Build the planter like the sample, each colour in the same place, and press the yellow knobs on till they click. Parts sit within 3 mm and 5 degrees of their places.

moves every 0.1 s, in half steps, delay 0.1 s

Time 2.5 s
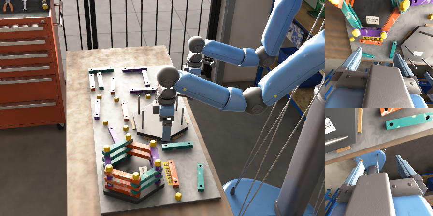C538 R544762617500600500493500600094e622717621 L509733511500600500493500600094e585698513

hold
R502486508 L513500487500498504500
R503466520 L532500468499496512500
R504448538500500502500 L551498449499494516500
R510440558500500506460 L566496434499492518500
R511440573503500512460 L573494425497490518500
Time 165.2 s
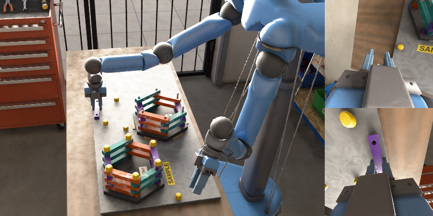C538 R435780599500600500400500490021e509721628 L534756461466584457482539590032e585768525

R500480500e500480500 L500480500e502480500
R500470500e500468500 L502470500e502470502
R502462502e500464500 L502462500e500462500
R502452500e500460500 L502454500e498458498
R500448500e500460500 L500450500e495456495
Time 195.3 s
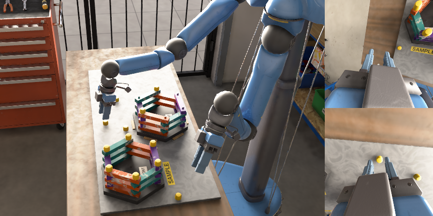C538 R445769573484598493457500590035e523709619 L534730461466584457482539590032e586742525

hold
R500516500
R500532500
R502536500
R502534500
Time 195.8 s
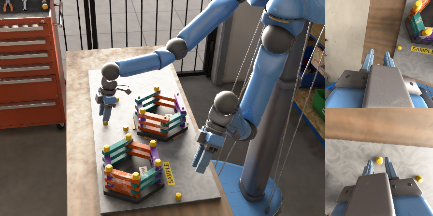C538 R446774573484598493457500590035e523709619 L534730461466584457482539590032e586742525

R502530500
R500522500
hold
R500502500
hold
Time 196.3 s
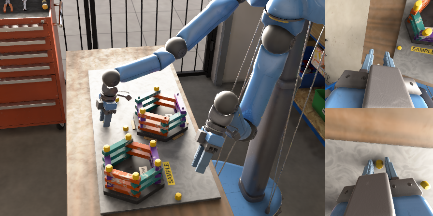C538 R446780573484598493457500590035e522708618 L534730461466584457482539590032e586742525

R502500500500500500465
hold
hold
hold
hold
hold
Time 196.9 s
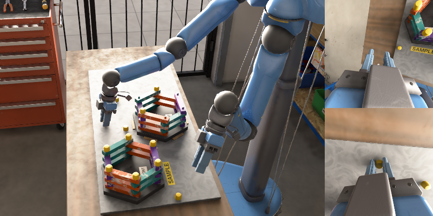C538 R446780573484598493457500590023e523708618 L534730461466584457482539590032e586742525

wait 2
R500496502 L500496500
R500486502e498482500 L500486500e500486500
R500472500e496466499 L502472500e502470502
R500456500e498458500 L502458500e500460500
R502450500e502460502 L502450502e495456495
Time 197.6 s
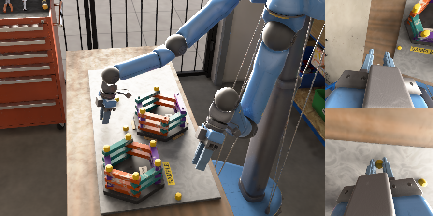C538 R446774573484598493457500590023e522703618 L534724461466584457482539590032e585736525

R502448500e502460502 L500446502e495456493
R500454500e500458500 L500454500e498458498
R500458500e498458500 L500458500e500460500
R500460500e500458500 L500462500e502460500
R502460500e500458500 L500460500e502460500
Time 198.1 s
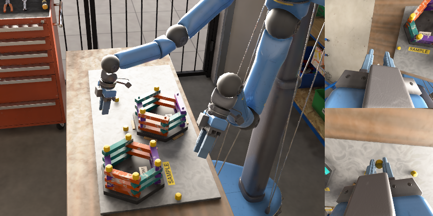C538 R446761573484598493457500590023e523691618 L534711461466584457482539590032e585724524

R502456500e500458500 L502458500e500458500
R500456500e498458500 L502456500e500458500
R500462500e498458500 L502460500e502460502
R500470502e496456499 L500470500e507464507
R500484500e498468500 L500486500e506476509
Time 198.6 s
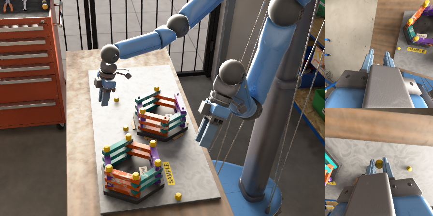C538 R446750573484598493457500590023e522679618 L534700461466584457482539590032e585713525

hold
R502500500
hold
hold
R502496500
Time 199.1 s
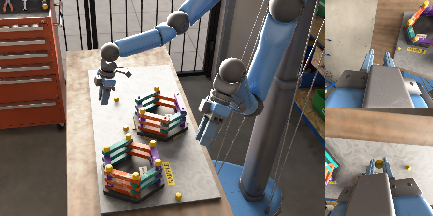C538 R446750573484598493457500590023e522678618 L534700461466584457482539590032e586712526

R517480507
R536464513
R559468521
R579478526
R592490531500500498500
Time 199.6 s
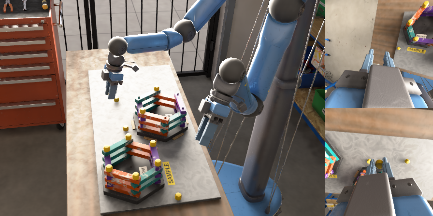C538 R458743577483598493457500590023e535694624 L534700461466584457482539590032e586712526

R596498532
R590506531
R579512527
R557518521
R536522513
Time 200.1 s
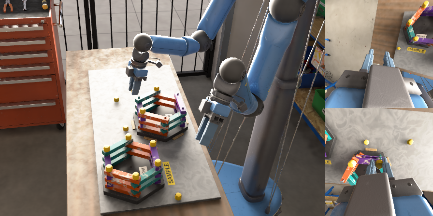C538 R480745585484598493457500590023e552708633 L534700461466584457482539590032e586712526

R517516505
R506506501
hold
hold
R500504500
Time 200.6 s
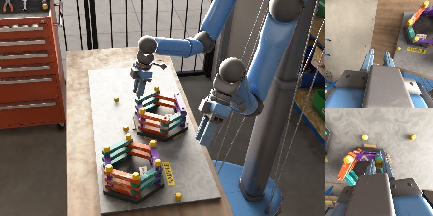C538 R482747585484599493457500590023e554709635 L534700461466584457482539590032e586712526

R500508500
R502510500
R502510500
R500510502
R500510502
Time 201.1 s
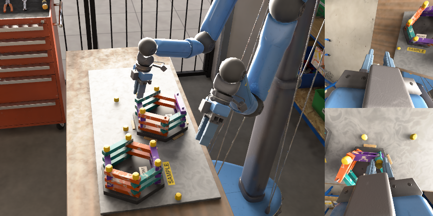C538 R482750585484599493457500590023e555709635 L534700461466584457482539590032e586712526

R500508500
hold
hold
L500498500
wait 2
R500508500
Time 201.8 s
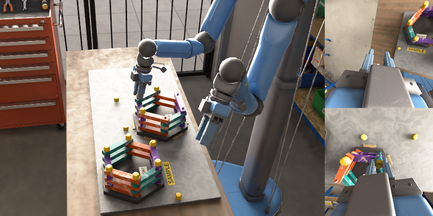C538 R482751585484599493457500590023e555709635 L534700461466584457482539590032e586712526

R500516500
R500518500
R498526500
R498528500
R498524500
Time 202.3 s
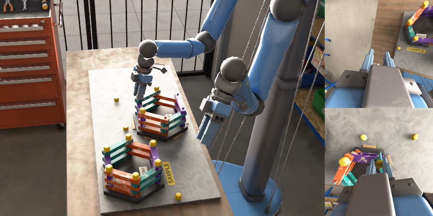C538 R482752586483598492457500590023e555709635 L535699461466584457482539590032e586712526

R500514500
R500504500
R500498500
R500494500
hold
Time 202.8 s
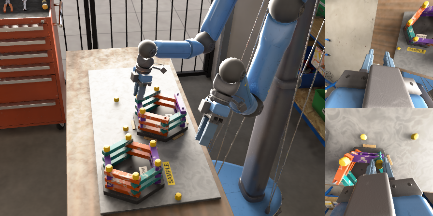C538 R482752586485599493457500590023e555710635 L534700461466584457482539590032e586712525

hold
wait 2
R500496500
R500500500500500502512
hold
R500500500500500500500
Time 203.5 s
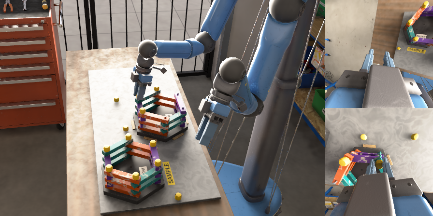C538 R482752586484598493457500590025e555710635 L534699461466584457482539590032e586712526

hold
R500498500
R500478500
R497458504
R481458525501506496500
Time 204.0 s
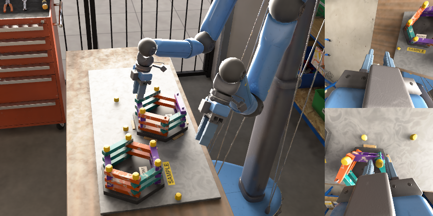C538 R482747586484598493457500590035e554709635 L534700461466584457482539590032e586712526

R463472548503512492500
R450498560504514491500
R445522565504516491500
R443536565504516491500
R448542562504514491500
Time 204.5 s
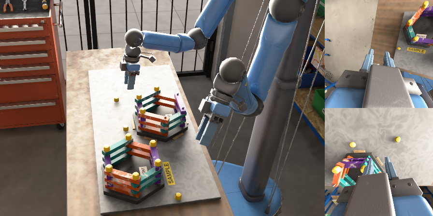C538 R468749601492600497470500595035e544705637 L534700461466584457482539590032e586712526

R453548558503514492500
R456554553501514492500
R461560546501512494500
R469562537501508496500
R482552523501504496500
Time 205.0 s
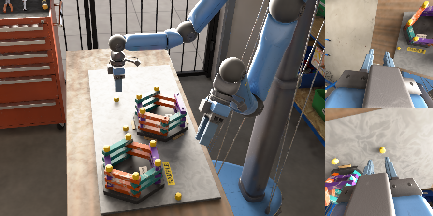C538 R457764615499600499481501598035e533698640 L534700461466584457482539590032e586712526

R492538511
R498520502
hold
hold
hold
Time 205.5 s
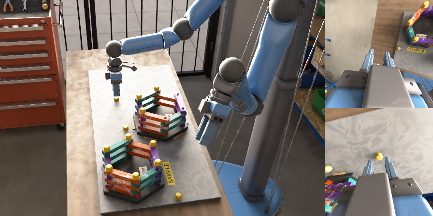C538 R456770616500600500481500598035e531697640 L534700461466584457482539590032e586712526

R500516502502502500500
R500532502
R500536500
R500534498
R500528500
